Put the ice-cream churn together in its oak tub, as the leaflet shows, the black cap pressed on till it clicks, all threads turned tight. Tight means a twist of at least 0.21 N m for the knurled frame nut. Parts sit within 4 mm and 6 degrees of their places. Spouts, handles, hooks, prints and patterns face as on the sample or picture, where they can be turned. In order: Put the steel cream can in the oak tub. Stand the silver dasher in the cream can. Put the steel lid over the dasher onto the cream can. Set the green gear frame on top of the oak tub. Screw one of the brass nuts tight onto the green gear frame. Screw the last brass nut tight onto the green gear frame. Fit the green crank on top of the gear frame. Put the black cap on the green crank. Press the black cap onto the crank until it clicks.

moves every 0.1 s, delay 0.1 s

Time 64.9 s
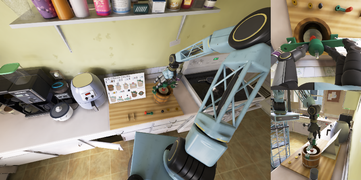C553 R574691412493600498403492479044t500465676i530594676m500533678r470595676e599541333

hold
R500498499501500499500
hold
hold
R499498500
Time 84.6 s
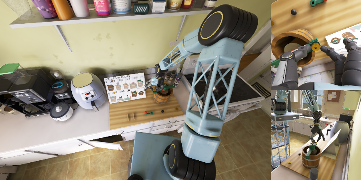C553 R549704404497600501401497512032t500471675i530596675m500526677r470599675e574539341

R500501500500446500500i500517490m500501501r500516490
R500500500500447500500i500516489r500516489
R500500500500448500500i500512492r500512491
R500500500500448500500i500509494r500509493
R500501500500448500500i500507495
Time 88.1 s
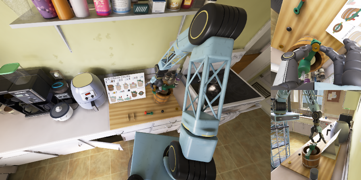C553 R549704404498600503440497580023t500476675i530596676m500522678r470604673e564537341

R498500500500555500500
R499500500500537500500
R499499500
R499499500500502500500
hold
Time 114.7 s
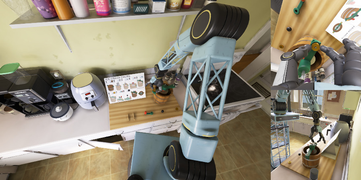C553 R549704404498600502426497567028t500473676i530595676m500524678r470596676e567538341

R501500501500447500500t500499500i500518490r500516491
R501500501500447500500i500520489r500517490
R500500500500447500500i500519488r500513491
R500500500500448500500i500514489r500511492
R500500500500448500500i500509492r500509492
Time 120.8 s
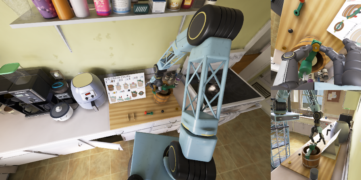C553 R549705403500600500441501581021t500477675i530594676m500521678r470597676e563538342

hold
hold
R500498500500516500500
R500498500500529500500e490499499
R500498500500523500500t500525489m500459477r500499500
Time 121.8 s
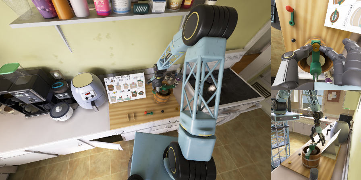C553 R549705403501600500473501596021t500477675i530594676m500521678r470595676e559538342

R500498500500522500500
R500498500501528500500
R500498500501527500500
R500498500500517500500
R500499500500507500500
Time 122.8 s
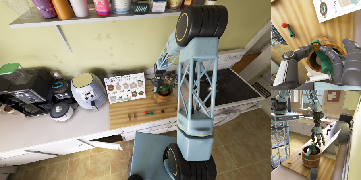C553 R549705403501600499525501597021t500477675i530594676m500521678r470594676e552538342

R500499500501528500500
R500499499501518500500
hold
R500499500500501500500
hold
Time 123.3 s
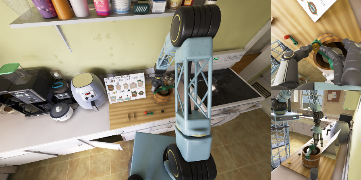C553 R549705403500600500554500584021t500477675i530594676m500521678r470594676e547538341

R500498500t500519492m500468484
R500497500500497500500t500507498m500488496
R500497500500491500500t500499500m500500501
R500497500501475500500m500501500
R500498500501458499500t500499500
R501499499501448499500m500501499
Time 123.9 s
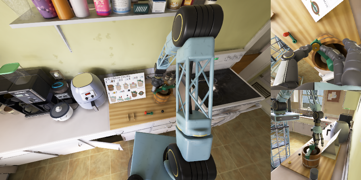C553 R549704404500600500540500592024t500475675i530594676m500523679r470594676e549537341

R500500500501446500500t500497500i500502499m500503500r500502499
R500501500501447500500t500496499m500504499
R501501500501447500500m500503500
R500500500501447501500t500498500i500508497r500508497
R501499500500448501500i500514492r500514492
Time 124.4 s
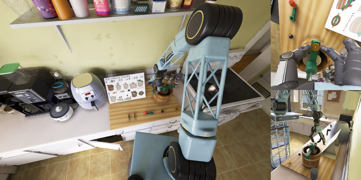C553 R548704404500600502448498585031t500472675i530596675m500527678r470596675e563537341

R502500500500448501500t500499501i500517490r500521488
R500500501500447501500i500516489r500519488
R500500500500447500500i500512492r500515489
R501500500500451500500i500509494r500508493
R500500500500469500500i500507495r500504496
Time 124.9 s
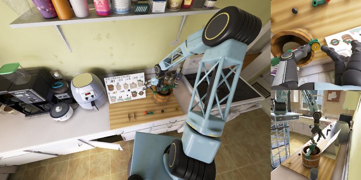C553 R549704404497600500400497506033t500470676i530616663m500527678r470620661e581541342

R500501500500488500500i500505496
R499500500i500503497
hold
Rt500501500m500498500
R501501500501500499500t500504500m500495500
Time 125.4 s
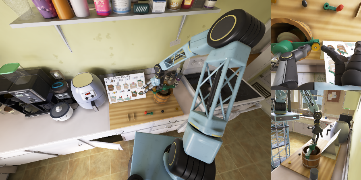C553 R549704404497600500402497478033t500470676i530624658m500527678r470620661e585543342

R500501499501499497500m500495500
R499501499t500504500m500495500
R499500500500501498500t500504501m500500499
R501501500500504499500t500501500m500498499
R500500500500505500500t500509497i500497503m500483494r500503497
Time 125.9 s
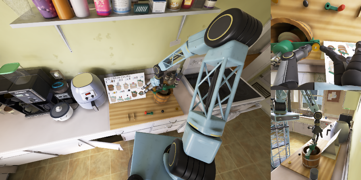C553 R549704404500600500402500478025t500474676i530624657m500523678r470620661e582542342

R499500499500509500500t500519492i500494505m500467486r500499500
R500500500500515500500t500526487i500493506m500458478r500496504
R500500500500521500500t500526488i500492506m500460479r500494505
R501500500500524500500t500526488i500492506m500460479r500495504
R500500500500522501500t500525489i500492506r500494504
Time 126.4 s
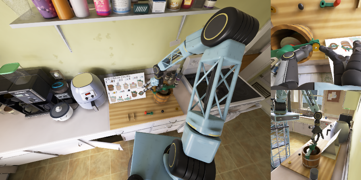C553 R549704404501600500400501500020t500477675i530618663m500521677r470615666e578541342

R500501500500518501500t500523490i500492505
R503504499500511500500t500516493i500492505m500469483
Rt500517493i500492505m500468483
Ri500492505m500467482
Rt500518492i500492505m500466481r500504497
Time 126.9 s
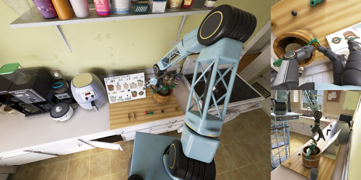C553 R548703404500600501403500525007t500484672i530606670m500515675r470604673e574539342

R502504499i500493503m500467482r500506496
R502502499t500510496i500503498m500476489r500510493
R502499499t500497501i500516490m500496498r500518487
Rt500487503i500521487m500511502r500515489
Rt500485504i500519487m500514503r500510492
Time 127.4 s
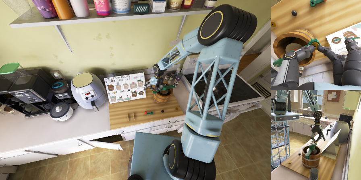C553 R548703404500600501403500525007t500484672i530603672m500515676r470609670e574539341

Rt500484504i500513490m500515503r500505496
Rt500491502m500507501r500506494
Rt500498500
Rm500499500
Rr500503497
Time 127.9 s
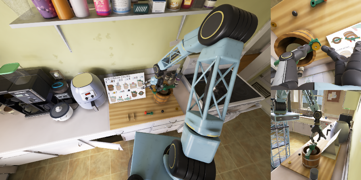C553 R549703404500600501403500526036t500469676i530624658m500528678r470621660e574539341

Rr500503497
Rr500503497
hold
Rr500503497
Rr500503497
Rr500503497
hold
Rr500506495
Rr500506495
hold
Rr500505496
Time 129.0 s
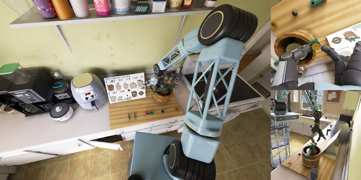C553 R549703404500600501403500525035t500470676i530624657m500528678r470617664e574539341

Rr500505496
Rr500505496
R500501500500499500500r500505496
R500503500500496500500
R500504500500484501500
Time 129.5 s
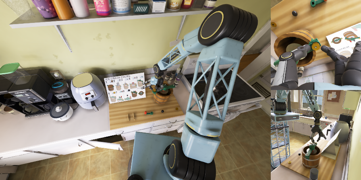C553 R549703404500600501403500525035t500470676i530624657m500528678r470623659e574539341

R501502500500466501500
R502500500500454502500r500502498
R501500500499450502500
R500501500499461502500
R500500501500480501500
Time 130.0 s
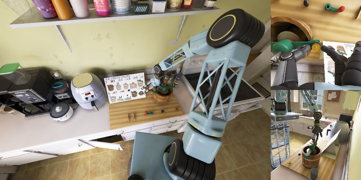C553 R549704404498600499406498466035t500470676i530624657m500528678r470623659e586544342

Rr500503497
hold
hold
R500501500501499498500t500503500m500496500r500502498
R500502500502498497500t500505500m500494500
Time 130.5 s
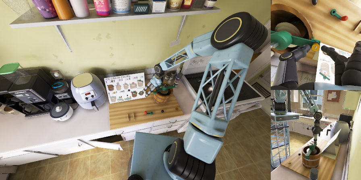C553 R549704404497600499414497450035t500470676i530624657m500528678r470622659e590545342

R499501500501500498500
R500501499500502499500t500504500m500494500
Rt500504500m500500499
R500500500t500504500m500500499
R500500500500502500500t500504499i500499500m500490497
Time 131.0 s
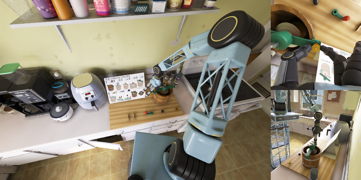C553 R548705404500600500414500450026t500475676i530624657m500524679r470622660e586544343

R500500500500504500500t500514495i500496503m500473490r500499500
R500500500500507500500t500519492i500493506m500466486r500495504
R500500500500509500500i500492506m500468486r500492506
R501500500500509500500t500521491i500492506m500466484r500494505
R500500500500507500500t500524490i500492506m500462481r500496503
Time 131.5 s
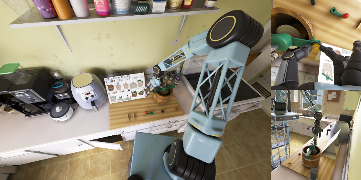C553 R549705404500600500409500457022t500476675i530618662m500522678r470614666e585544343

R500500500500504500500t500526488i500492505m500458478r500498501
Ri500492505
Ri500492505
Ri500492505r500496502
R500499500500502500500i500492505r500494503
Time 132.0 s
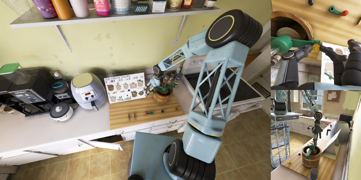C553 R549705404500600500407500463021t500477675i530607670m500522678r470608670e584543343

R500499500500506500500i500492504r500494503
R500500500500509500500r500494503
R500500500500507500500i500496502r500494503
Ri500497501r500494503
hold
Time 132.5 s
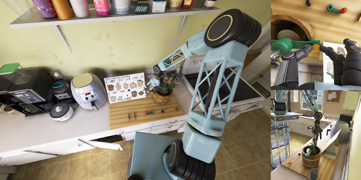C553 R549705404500600500405500470021t500477675i530597675m500522678r470600674e583543343

Rr500496502
hold
R500500500500505500500
R500499500500508500500
R500499500500507500500
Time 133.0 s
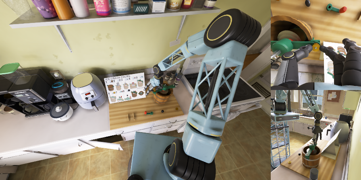C553 R549705404500600500404500474021t500477675i530594676m500522678r470595677e582543343

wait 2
Rt500520492m500468486
Rt500507498m500488497
Rt500499500m500500501
Rm500500499
Rm500500499
Rt500500499m500500499
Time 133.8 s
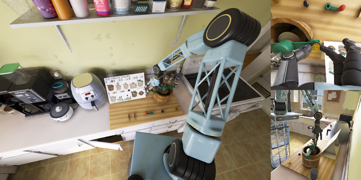C553 R549704404500600500403500478026t500474676i530594676m500524679r470595677e582543343

Rt500498499m500502499
Rt500493500i500510495m500507500r500510495
Rt500487500i500517491m500511499r500517491
Rt500487501i500517491m500511500r500523486
Rt500492501i500516490r500519486
Ri500515489r500513489
